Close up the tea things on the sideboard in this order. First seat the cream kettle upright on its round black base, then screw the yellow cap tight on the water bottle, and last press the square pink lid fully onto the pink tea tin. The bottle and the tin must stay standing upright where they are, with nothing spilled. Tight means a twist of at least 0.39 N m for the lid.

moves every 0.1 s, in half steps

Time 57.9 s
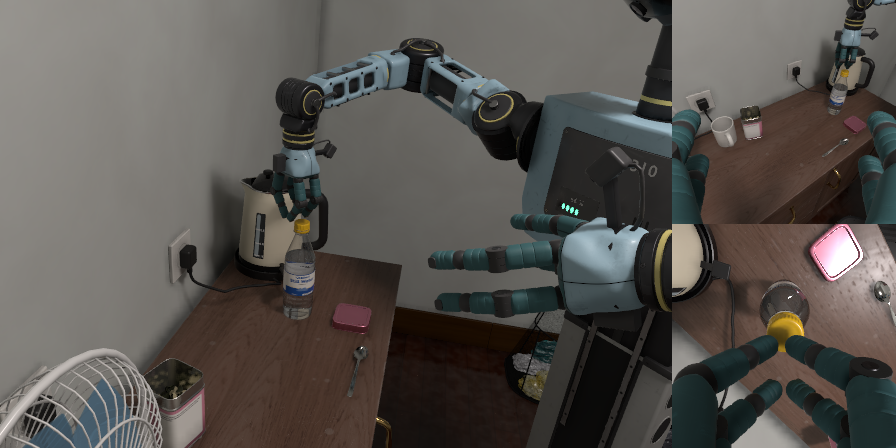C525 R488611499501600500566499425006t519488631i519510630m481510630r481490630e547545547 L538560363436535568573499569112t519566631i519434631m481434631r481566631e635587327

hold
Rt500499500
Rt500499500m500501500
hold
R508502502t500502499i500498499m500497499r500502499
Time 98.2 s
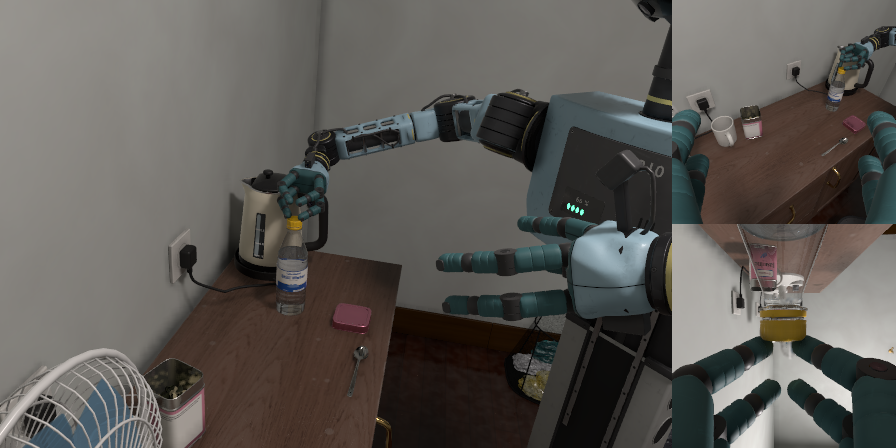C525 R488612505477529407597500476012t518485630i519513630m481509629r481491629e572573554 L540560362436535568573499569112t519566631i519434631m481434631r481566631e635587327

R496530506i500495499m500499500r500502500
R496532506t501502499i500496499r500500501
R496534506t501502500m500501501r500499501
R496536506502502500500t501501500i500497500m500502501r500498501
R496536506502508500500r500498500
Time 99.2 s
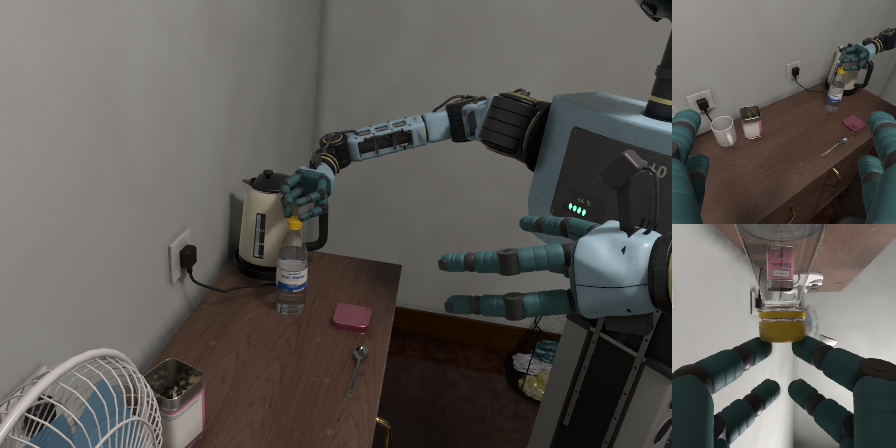C525 R488613505464529411593500463013t517484631i519513629m481511630r481489630e578573554 L540560362436535568573499569112t519566631i519434631m481434631r481566631e635587327

Rm500499500r500501500
hold
R494508502500496502500
hold
R502510502
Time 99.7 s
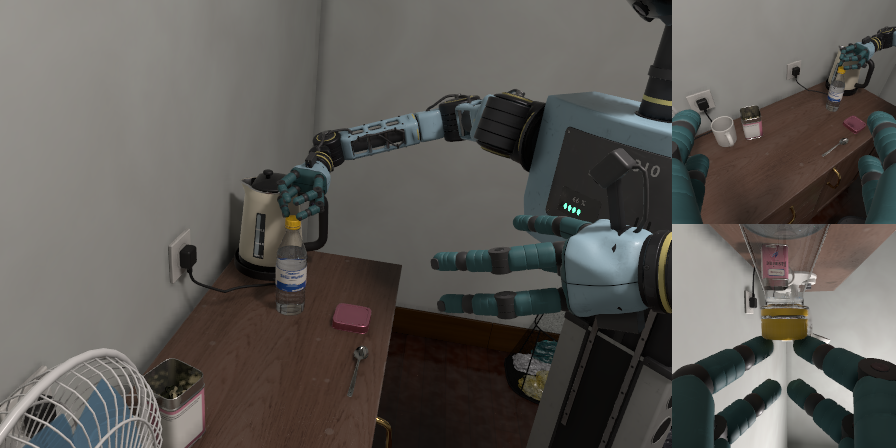C525 R487612506470528409595500468013t518485631i519514630m481510630r481490630e576573554 L539560362436535568573499569112t519566631i519434631m481434631r481566631e635587327

R500510502i500498500m500501500r500499500
hold
R502514502
R504516500
R506518500i500497500
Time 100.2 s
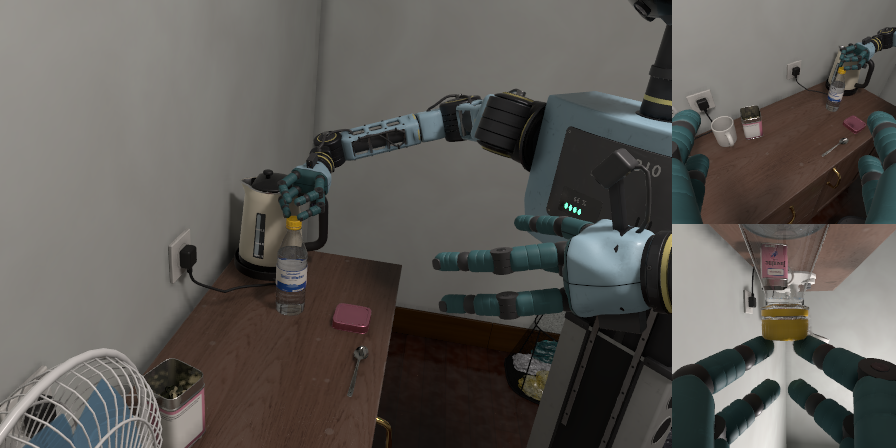C525 R487612505470528409595500469013t518485630i519514630m481511630r481489630e576573554 L539560362436535568573499569112t519566631i519434631m481434631r481566631e635587327

R506520500
hold
Ri500498500m500499500r500501500
Rt501503500i500498500
Rt501503499m500498500r500502500
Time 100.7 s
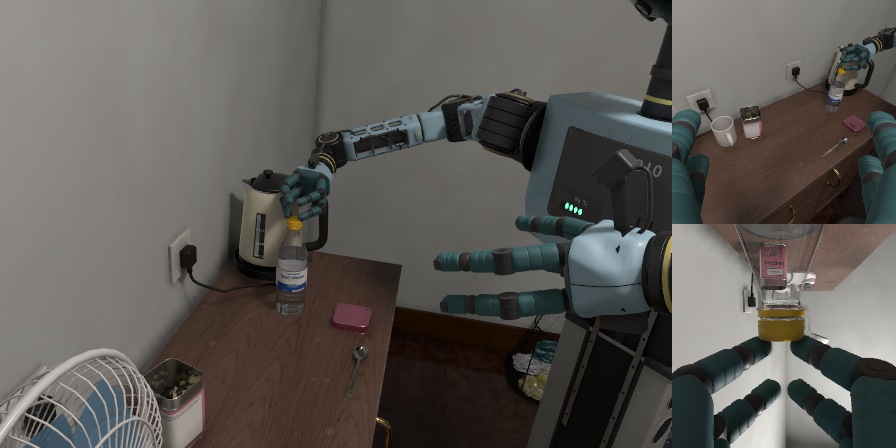C525 R488612505470528409595500468012t518484631i519512630m481510630r481490630e576573554 L539560362436535568573499569112t519566631i519434631m481434631r481566631e635587327

Rm500499500r500501500
Rt501502499i500499500m500501500r500499500
R498522502t501501500i500500501m500502501
R498526502
R498528504500506498500t501503499i500499500m500499500
R500528504502514498500t501503499m500499499
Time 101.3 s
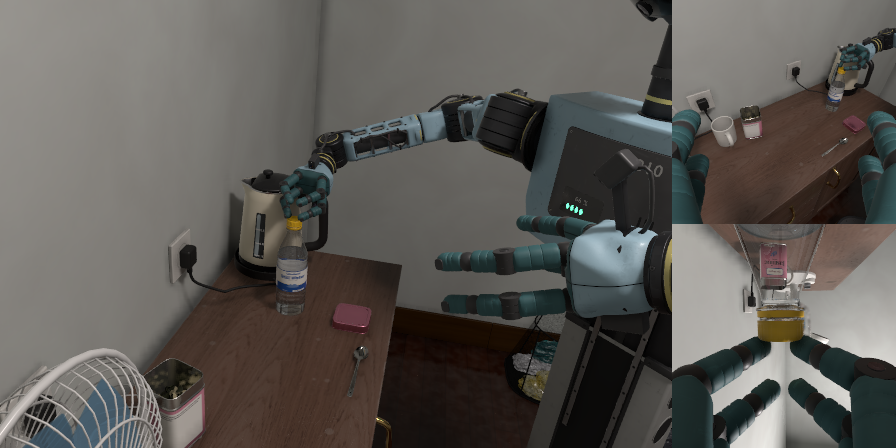C525 R488612505469527409595500468012t518483631i519512630m481511630r481489630e576573554 L540560362436535568573499569112t519566631i519434631m481434631r481566631e635587327

R500528502502520498500
R500528502502524498500i500499500r500501500
R498528504502526498500t501505499i500498500m500498499r500503499
R498526504500526498500t501506498i500496499m500497499r500504498
R496526504500526498500
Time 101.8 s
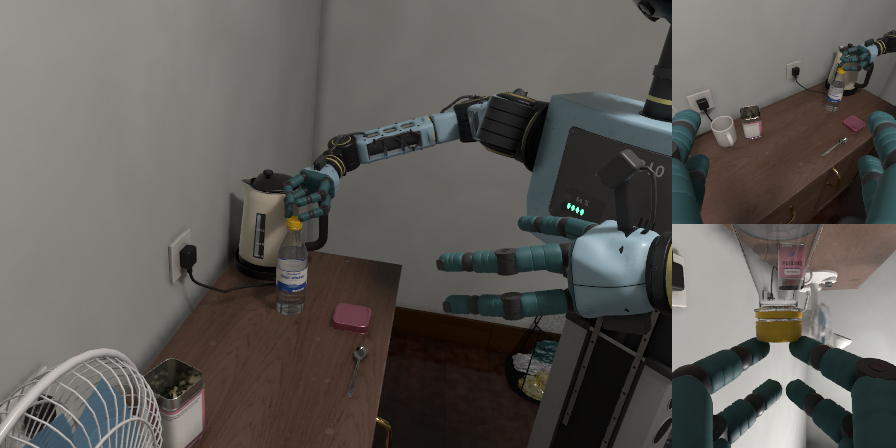C525 R488612505456527415589500454013t517483631i519511629m481509629r481491629e584573554 L540560362436535568573499569112t519566631i519434631m481434631r481566631e635587327

R496526502500526498500i500497500m500499500r500501500
R496526502502526498500t502505498
R496526502502526498500e534496495
R496526504502522500500t502504499e526492498
Ri500498501e516498498
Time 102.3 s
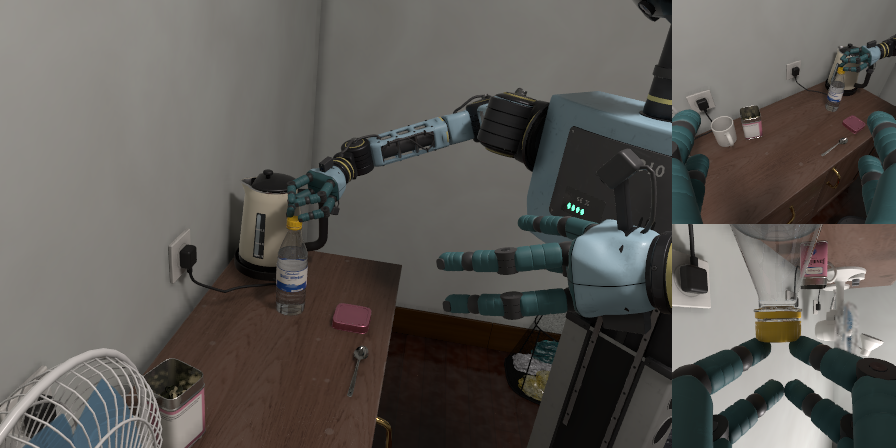C525 R488612505443527423580500441012t517483631i519511628m481508629r481492629e590572554 L540560362436535568573499569112t519566631i519434631m481434631r481566631e635587327

Rm500501500r500499500
Rt502504499i500499501
Rt502503499i500500501m500502501r500498501
Rm500502501
R494522504i500501501m500502501r500498501
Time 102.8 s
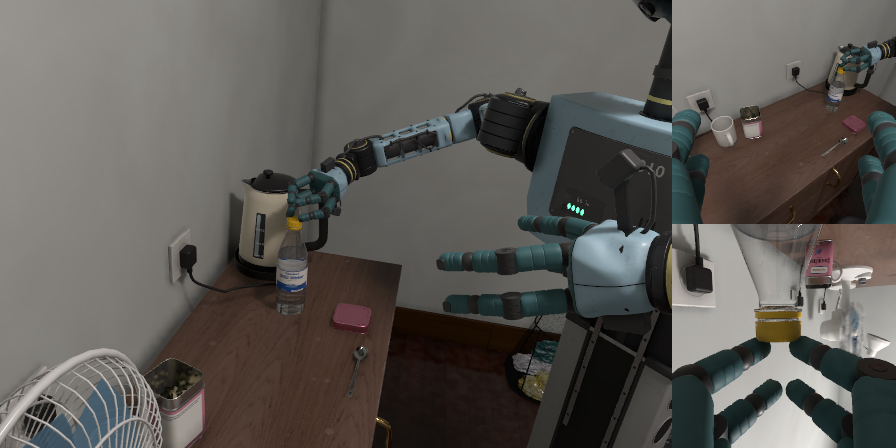C525 R489612505441527424579500439012t517483631i519511629m481509629r481491630e591571554 L540560362436535568573499569112t519566631i519434631m481434631r481566631e635587327

R494506504t502502499e502486502
R494486504t501502499m500502500r500498500e502470504
R496460502t501500500i500504502m500505501r500495501
R502438500504500498500t501494500i500508502m500510501r500490501
R522430496514494494500t501486500i500516501m500517501r500483501
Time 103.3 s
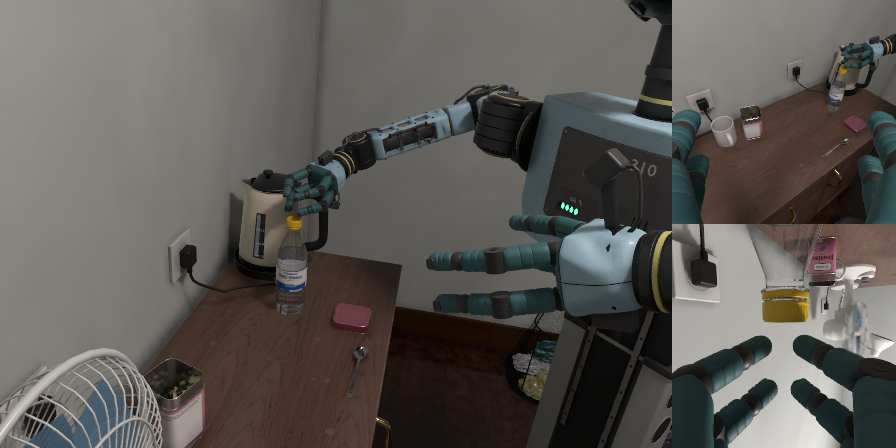C525 R487608506441529425578500438016t518483631i519515630m481514630r481486631e592565554 L538560363436536568573499569112t519566631i519434631m481434631r481566631e635587327

R540440489526488488500t500493501i500509501m500510501r500490501
R550456485536484483500t500487500i500515500m500516500r500484500
R552470483540482481500t500494500i500507500m500508500r500492500
R554482483542482481500t500487500i500514500m500514500r500486500
R554494485542482481500t500495500i500507500m500506500r500494500
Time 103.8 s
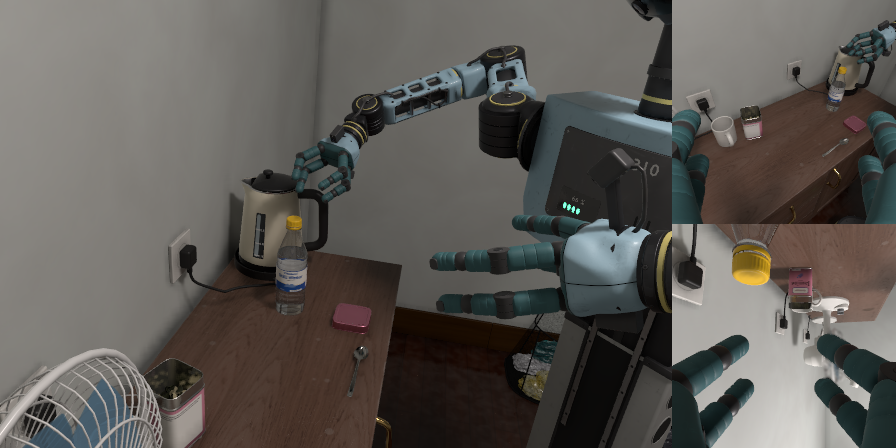C525 R496599503452552430584505446050t519466631i519532631m481533631r481467631e594544553 L538560362436535568573499569112t519566631i519434631m481434631r481566631e635587327

R554508485542480481500t500489500i500512500m500512500r500488500
R552526485542480481500t500494500i500507500m500507500r500493500
R550546485542480479500t500491500i500510500m500510500r500490500
R548562487542480479500t500493500i500507500m500507500r500493500
R546574487542482479500t500493500i500508500m500508500r500492500
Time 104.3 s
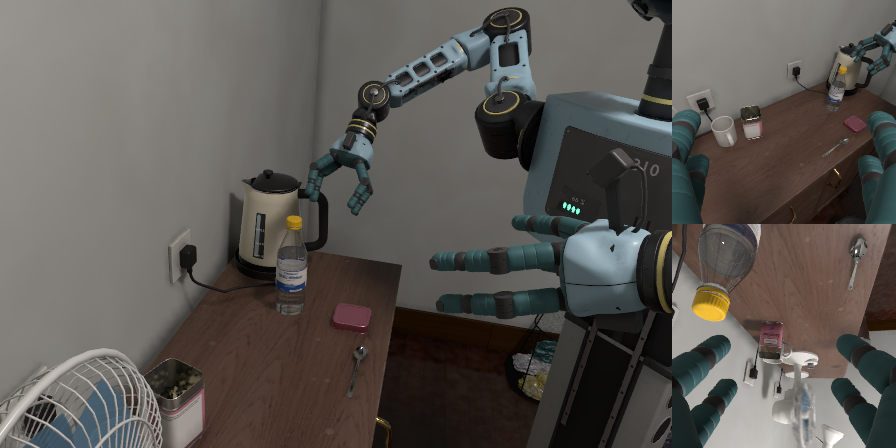C525 R507606501470577444591507460076t519454631i519546631m481546631r481454632e589526547 L539560362436535568573499569112t519566631i519434631m481434631r481566631e635587327

R546580487542482479500t500493500i500508500m500508500r500492500e419442471
R546584487544482481500
R546584487544482481500t500494500i500507500m500507500r500493500
R546584487544482481500
R542578485540482481500t500496500i500505500m500505500r500496500
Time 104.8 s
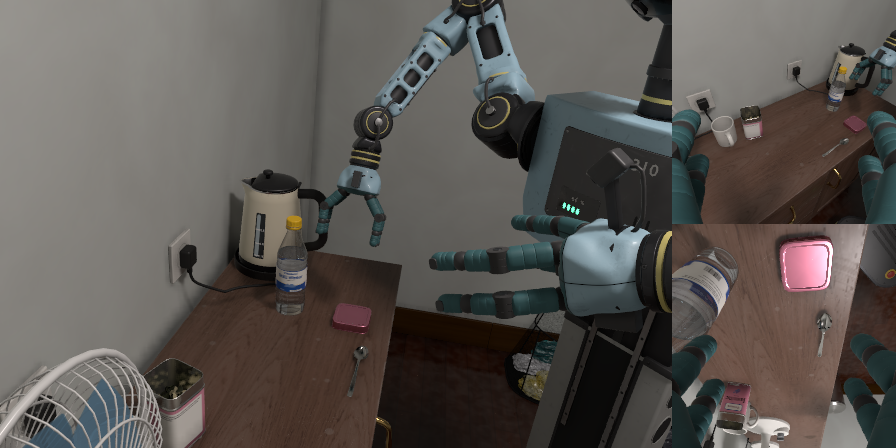C525 R516623499487594468596504474095t519444632i519555631m481555632r481444632e568514538 L538560363436535568573499569112t519566631i519434631m481434631r481566631e635587327

R536564487532486485500
R528548490522490488500
R520526496512494494500
hold
hold
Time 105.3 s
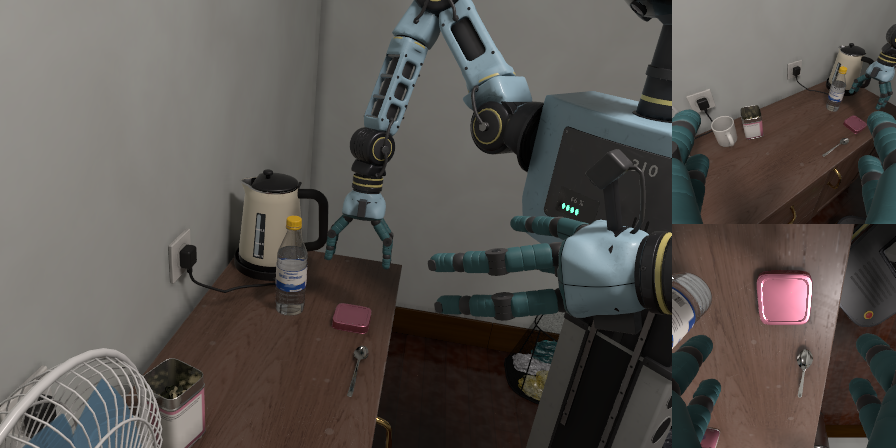C525 R521633497496598483598500481100t518442632i519559631m481559631r481442632e551510526 L538561362436535568573499569112t519566631i519434631m481434631r481566631e635587327

R504500502
hold
hold
R500506500e498508500 L502506500e498506500
R502520500e498522500 L502520500e498522500
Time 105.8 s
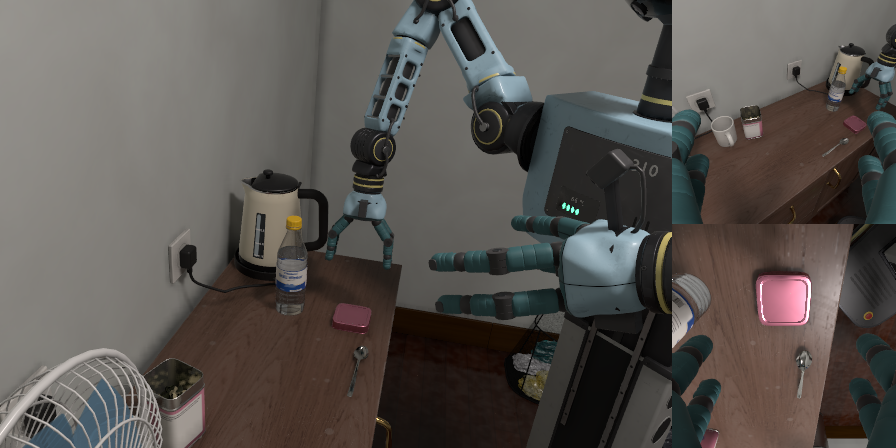C525 R521633497496598483598500481100t518442632i519559631m481559631r481442632e550510526 L538561362436535568573499569112t519566631i519434631m481434631r481566631e635587327

R502540500e496540500 L504540502e500540500
R502556500e490554498 L502556502e502554502
R502564500e486560496 L502564500e504558502
R502562500e488558496 L502562500e502558502
R502556500e494556496 L502556500e500556500
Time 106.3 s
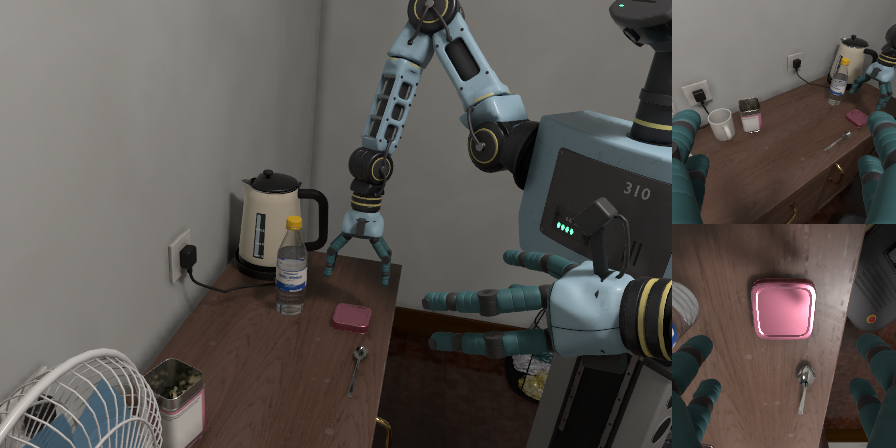C525 R521644497496598483598500481100t518442632i519559631m481559631r481442632e548520526 L538571362436535568573499569112t519566631i519434631m481434631r481566631e636597327

R502548502e506552500 L504548500e496552500
R502532502e516542504 L504534502e494542498
Re514526504
R502506500
L502500500
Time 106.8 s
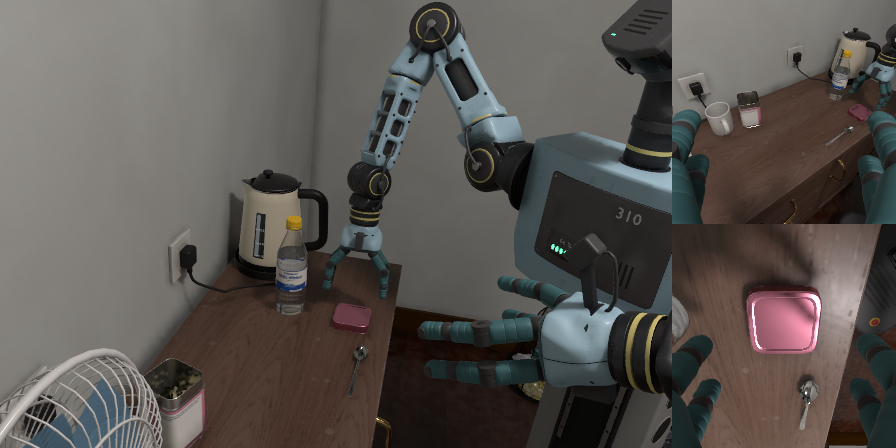C525 R521650497496598483598500481100t518442632i519559631m481559631r481442632e550527526 L539578363436535568573499569112t519566631i519434631m481434631r481566631e635604327

hold
hold
hold
R502526500
R502554502t500504500i500493501m500494501r500506501
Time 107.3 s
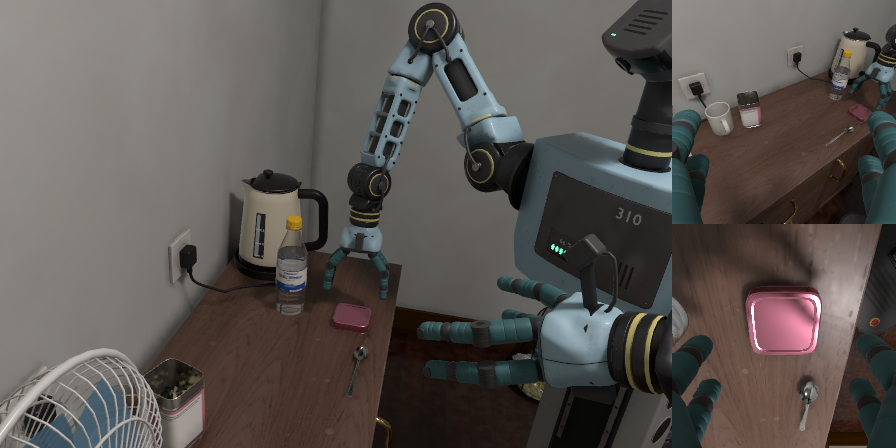C525 R521651497496598483598500481100t518442632i519559631m481559631r481442632e549527526 L539578362436535568573499569112t519566631i519434631m481434631r481566631e635604327

R500576502t500502500i500497500m500497500r500502500
R500584502t500505500i500492501m500492501r500508501
R502572500500500500500t500502499i500498499m500498499r500501499
R506556500t500506501i500492501m500492501r500508501
R506532500t500514500i500479500m500480500r500520500
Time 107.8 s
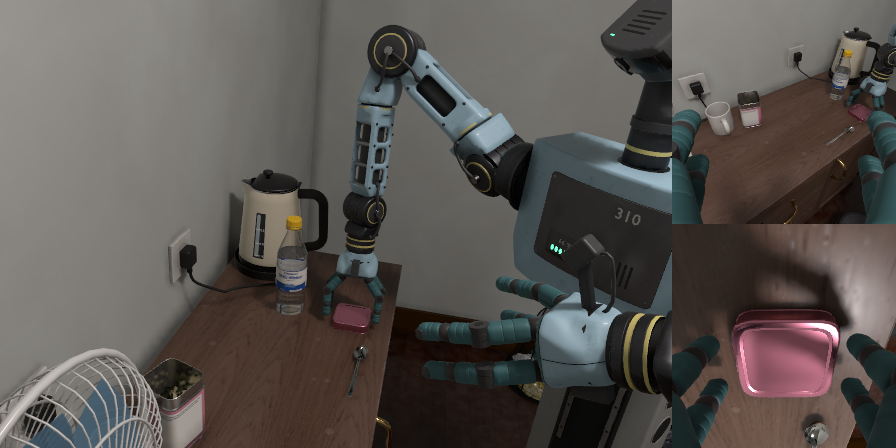C525 R521666497497598483598500481087t519448631i519551632m481552632r481449632e530537516 L538578362436536568573499569112t519566631i519434631m481434631r481566631e635604327

Rt500499500i500502499m500501499r500498499
Rm500506498
Rt500493499i500509498m500508498r500493498
R500502502i500507499m500505499r500496499
Ri500503500m500502500r500499500
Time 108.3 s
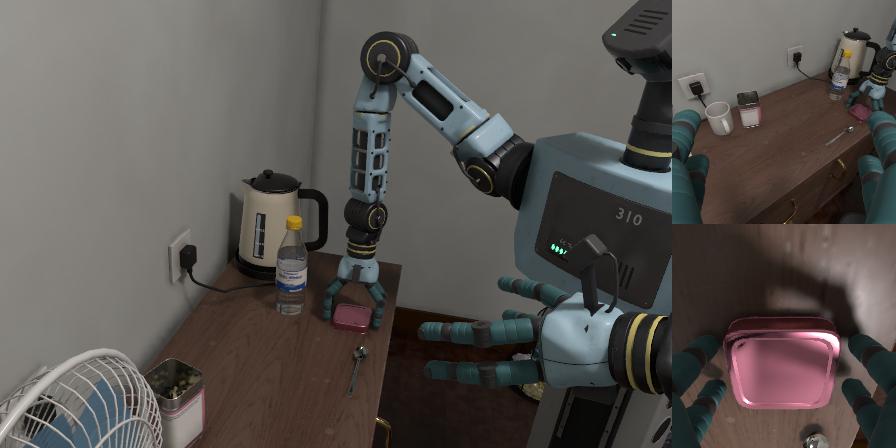C525 R521668497497598483598500481091t518446631i519554631m481553631r481446631e528538513 L538578362436535568573499569112t519566631i519434631m481434631r481566631e635604327

Rt500512500i500487500m500487500r500513500
Ri500487500
Rt500513500i500487500m500487500r500512500
Rt500503501i500495501m500493501r500506501
Rt500513500i500480500m500477499r500521499
Rt500522498i500465496m500463495r500536495
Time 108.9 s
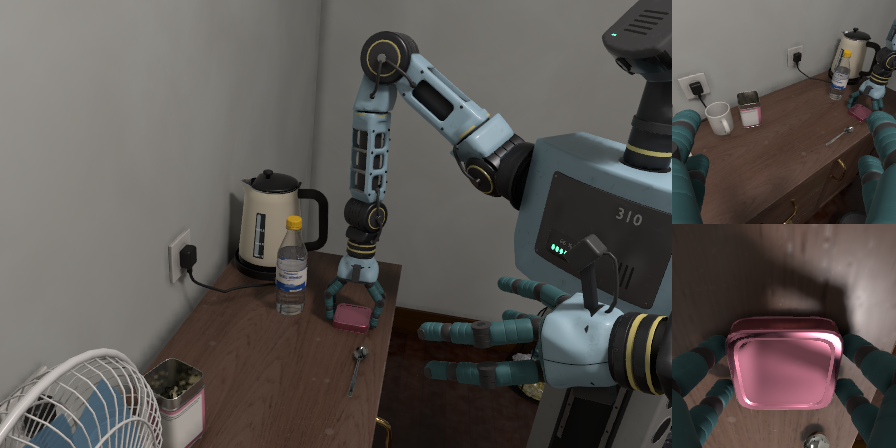C525 R521668497497599483598500481075t518455631i519546631m481546631r481454631e528538513 L539578362436535568573499569112t519566631i519434631m481434631r481566631e635604327

Rt500526497i500461494m500458492r500540492
hold
Rt500524497
hold
Ri500461493
hold
R500496500
R500474500
R498446498
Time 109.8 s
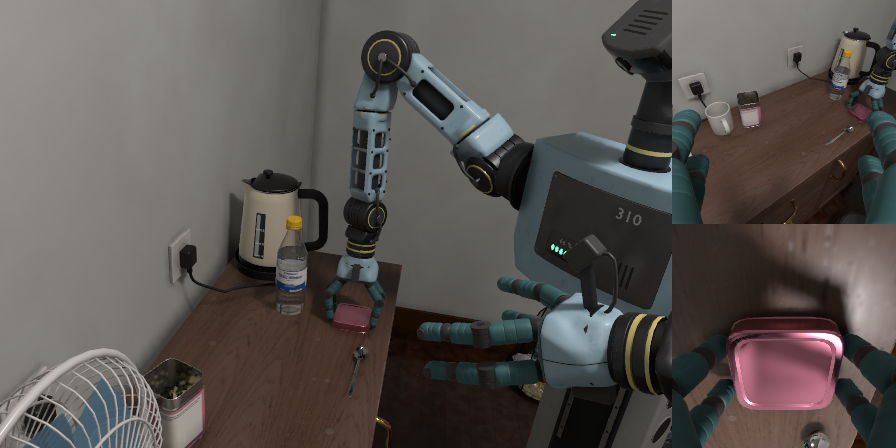C525 R521667497497598483598500481074t519456631i519546631m481546631r481455631e529537514 L538578362436535568573499569112t519566631i519434631m481434631r481566631e635604327

R490416484500502502500
R479398466500504502500e603446552
R465388449498506502500e599458548
R457390439498506502500e587480552
R459406445498506502500e565498549
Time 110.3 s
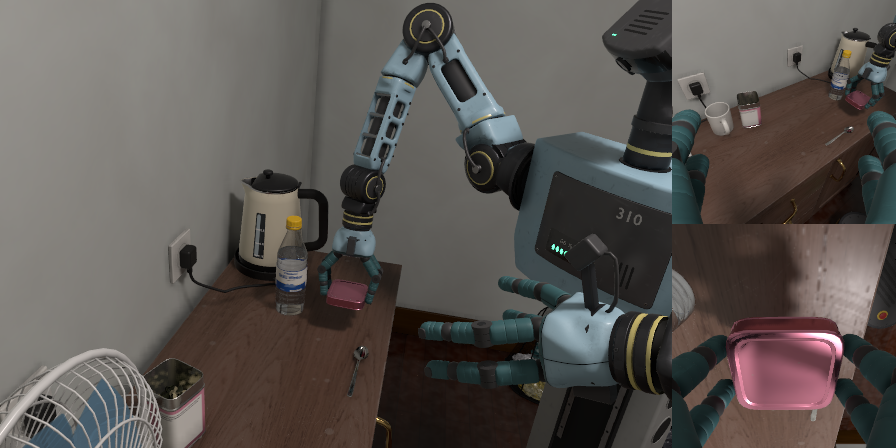C525 R516648490495598483598501478074t519456631i519546631m481546631r481455631e548527524 L539578362436535568573499569112t519566631i519434631m481434631r481566631e635604327

R469430457498504502500e543510541
R482456474e522512528
hold
hold
R500498498
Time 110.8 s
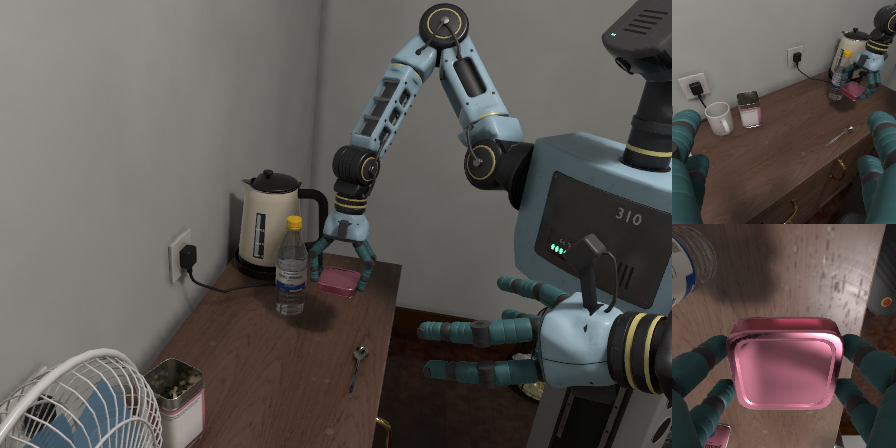C525 R512639485494598482597502477074t519456631i519546631m481546631r481455631e554528530 L538578362436535568573499569112t519566631i519434631m481434631r481566631e635604327

hold
hold
Re502512514
Re509536540
Re515560564
